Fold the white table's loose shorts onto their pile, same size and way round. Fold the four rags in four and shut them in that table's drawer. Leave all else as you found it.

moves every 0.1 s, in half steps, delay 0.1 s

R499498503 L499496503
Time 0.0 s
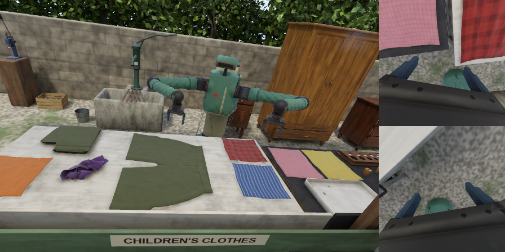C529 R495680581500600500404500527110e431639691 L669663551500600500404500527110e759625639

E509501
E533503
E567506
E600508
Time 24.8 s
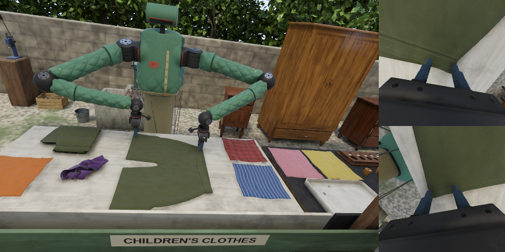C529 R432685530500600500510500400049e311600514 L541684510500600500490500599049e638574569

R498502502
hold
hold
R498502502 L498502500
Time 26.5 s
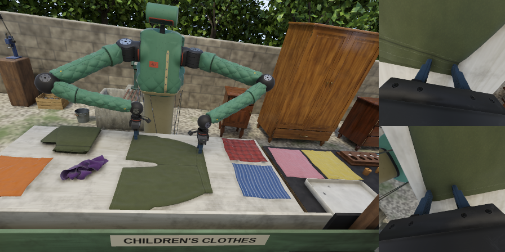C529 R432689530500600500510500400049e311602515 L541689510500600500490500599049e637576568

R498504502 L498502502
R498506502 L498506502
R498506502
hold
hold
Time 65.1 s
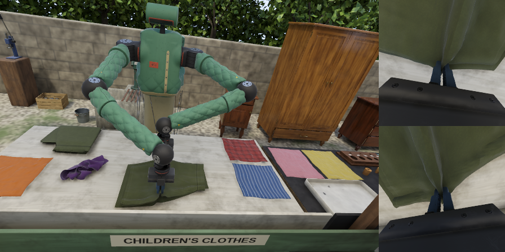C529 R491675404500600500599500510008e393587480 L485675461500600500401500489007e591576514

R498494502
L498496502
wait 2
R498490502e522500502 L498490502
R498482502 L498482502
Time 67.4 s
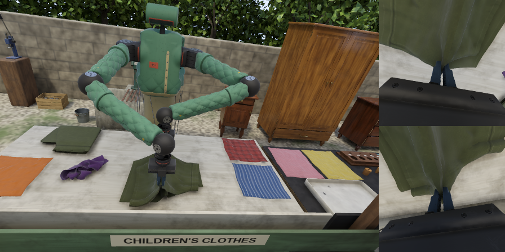C529 R491664404500600501599500510008e391581479 L485662461500600500401500490007e593569514

R500528508
R500528510e528522504
R500528508
R500526508
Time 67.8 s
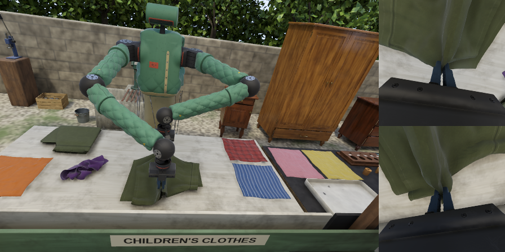C529 R491672406500600501599500510008e392584480 L485662461500600500401500490007e593569514

R498522508
R498514504
hold
R498500504
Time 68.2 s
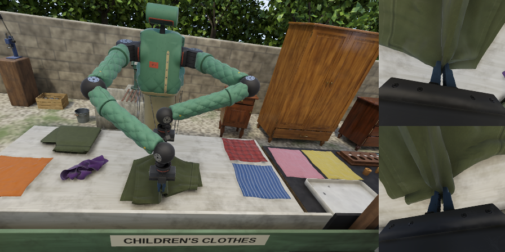C529 R491676406500600501599500510008e393587480 L485662461500600500401500490007e593569514

hold
hold
hold
R500496502498500500521
R500496504498500500540
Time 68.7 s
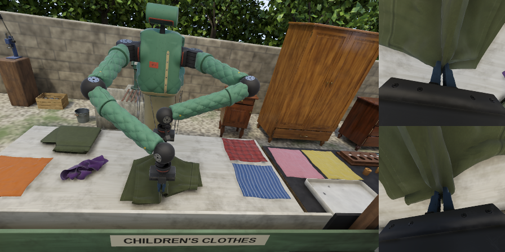C529 R492676407500600500599500510014e393587480 L485662461500600500401500490007e593569514

R500496504500502500540
R498496504500502500540
R498498506500500498531
R498498504
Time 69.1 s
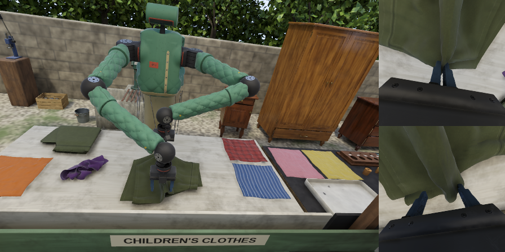C529 R492676407500600500600500510085e392587480 L485662461500600500401500490007e593569514

R498496504500500500500
hold
hold
hold
R494484502500500500491
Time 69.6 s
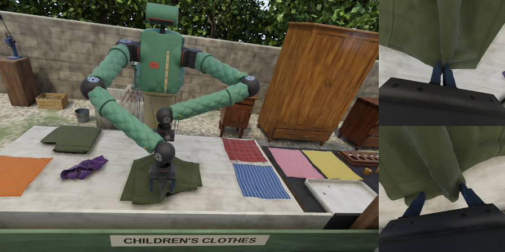C529 R492676408500600500600500510085e392587480 L485662461500600500401500490007e593569514

R488472502500500500477
R480464502
R476466504500500500489
R468476504
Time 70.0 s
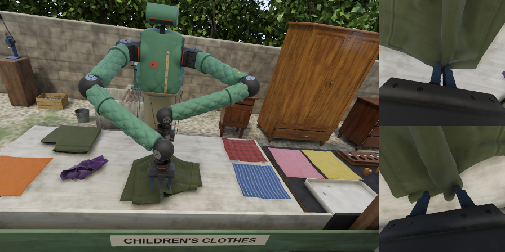C529 R489671408500600500600500510052e387584480 L485662461500600500401500490007e593569514

R462492506500500500489e488500500
R456500506
R452500504500500500489
R450504506
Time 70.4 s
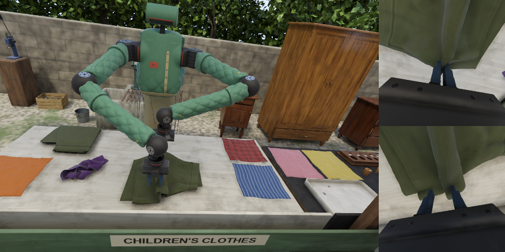C529 R481670408500600500600500510030e379582480 L485662461500600500401500490007e593569514

R450506506500500500491
R460508506
R468510506
R478518506
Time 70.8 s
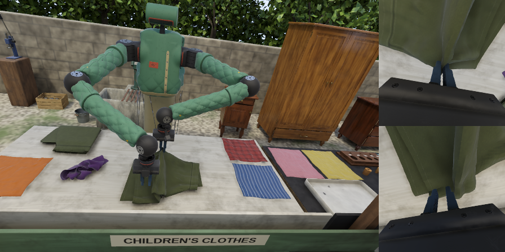C529 R472672409500600500600500510020e371584482 L484662461500600500401500490007e593569515

R480528504500500500496
R486538504e518526502
R488542504
R494542504
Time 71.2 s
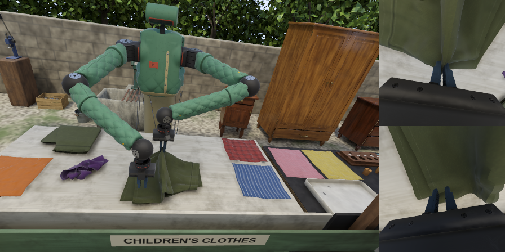C529 R468678409500600500600500510016e370586482 L485662461500600500401500490007e593569515

R496538504
R498530504
R498520502
R498510502
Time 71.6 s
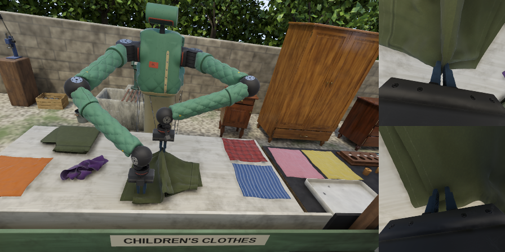C529 R468688410500600500600500510016e372592483 L484662461500600500401500490007e593569514

R498500502500500500497
hold
hold
hold
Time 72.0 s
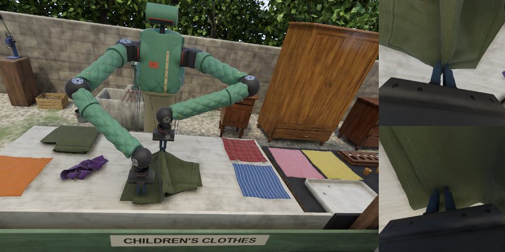C529 R468688410499600500600501510013e372592483 L485662461500600500401500490007e593569514

hold
R494498502
R488498504500500498503
R480498506
R476498508500500500500
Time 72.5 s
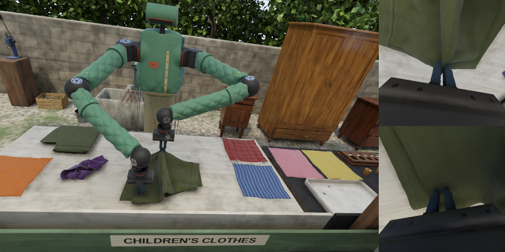C529 R466688410500600500600500510014e369592484 L485662461500600500401500490007e593569514

R476498508
R476498508500500500497
R474498506e500504500
R474498506
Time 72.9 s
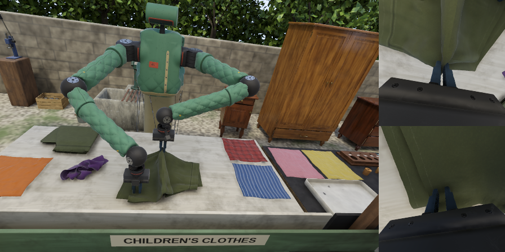C529 R462688411500600500600500510016e366592484 L485662461500600500401500490007e593569515

R476498508500500500508
R476500508
R480498506
R486498506
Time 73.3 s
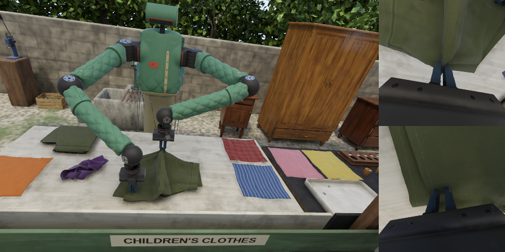C529 R457688412500600500600500510014e360591486 L484662461500600500401500490007e593569515

hold
hold
hold
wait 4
R496478500500500500504
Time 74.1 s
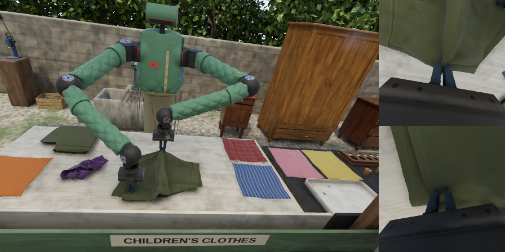C529 R456688413500600500600500510014e360590486 L484662461500600500401500490007e593569514

R496460498500500500508
R498454496500506500500
R498460496500516500505
R498466492500524500500
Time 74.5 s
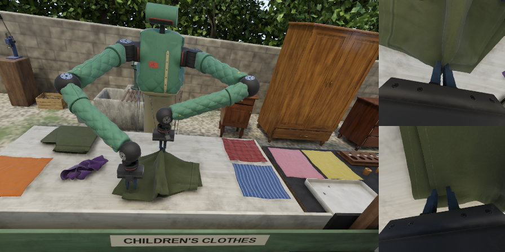C529 R455681412500600500600500506027e358587485 L484662461500600500401500490007e593569514

R498474490500530500504e524496492
R498482490500534500500
R498482490500534500504
R498484490500534500500
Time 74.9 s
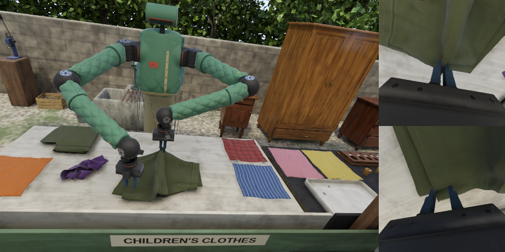C529 R455677409500600501599500483035e358585485 L484662461500600500401500490007e593569514

R498484488498534502505
R496488490500534502500
R496488490500532500504
R496490490500532500500
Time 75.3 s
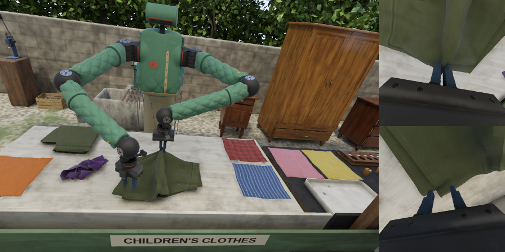C529 R454674406500600501591501459044e359585485 L484662461500600500401500490007e593569514

R498492490500534500504e528506494
R498494492498534500500
R498492494498532500503
R498494498500532500500
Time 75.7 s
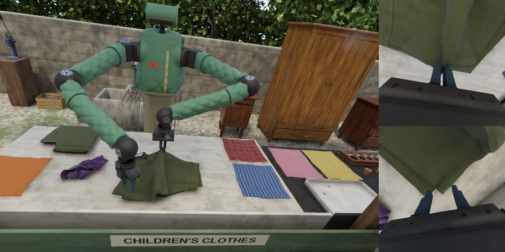C529 R454674404500600500580500439048e360584484 L484662461500600500401500490007e593569514

R498496500500532500500
R498496500500534500500
R498496498500534500503
R498498498500532500500e524508496
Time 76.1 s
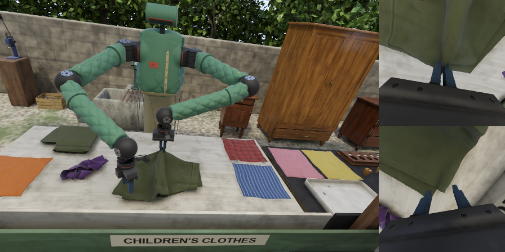C529 R454673403500600500559500420054e360585484 L484662461500600500401500490007e593569515

R498498500500534500500
R498496500500534500500
R498496500500532500503
R498496500498532500500
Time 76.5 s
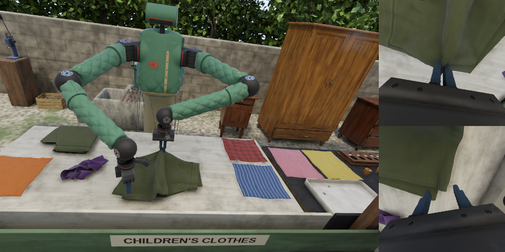C529 R454673403500600501537501407057e361585484 L484662461500600500401500490007e593569515

R498498502498534500500
R498498502500534500500
R500496502500532500503e524508496
R500496502500526500500
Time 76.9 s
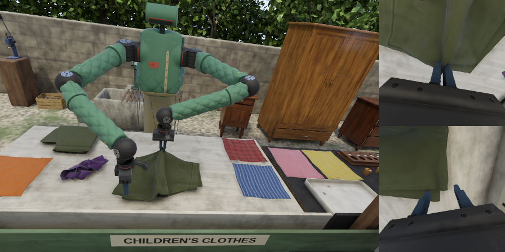C529 R453673402500600500513500401060e361585484 L484662461500600500401500490007e593569515

R500496502500518500500
R498498502500510500500
hold
hold
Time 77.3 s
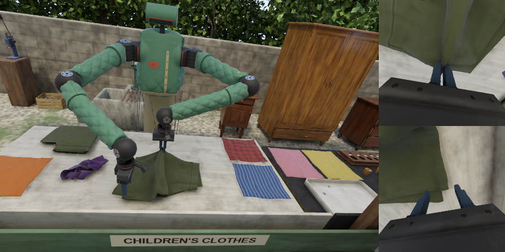C529 R453673402500600500501500400060e361585484 L484662461500600500401500490007e593569514

hold
R500504502500500500497
R498514500500500500495
R498524500
R498528500500500500497
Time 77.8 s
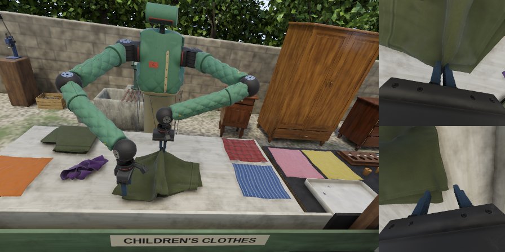C529 R453675402500600500501500400055e361587485 L484662461500600500401500490007e593569515

R498530500
R498530500
R498530502
R498530502e532522498
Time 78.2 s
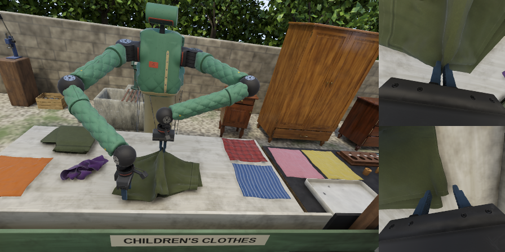C529 R453683402500600501501501400052e363592485 L484662461500600500401500490007e593569514

R498524502
R500514502
R500506502
hold
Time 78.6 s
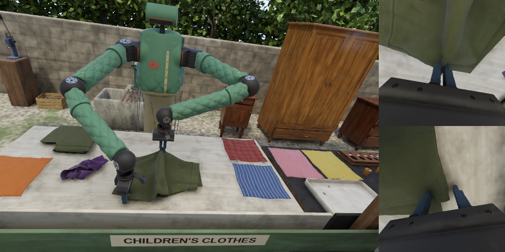C529 R453688401500600501501501400052e365593485 L484662461500600500401500490007e593569515

hold
R498498506498500500493
R498498510498500500486
R498496510
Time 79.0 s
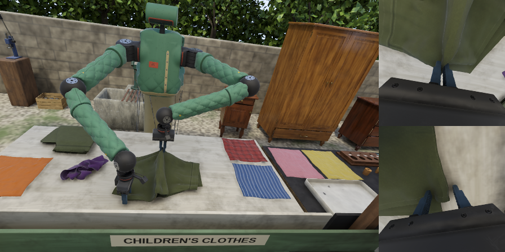C529 R453688402500600500501500400052e364593485 L484662461500600500401500490007e593569515

R496498510500500500481
R496498510
R496498510500500500490
R498496510500498500490
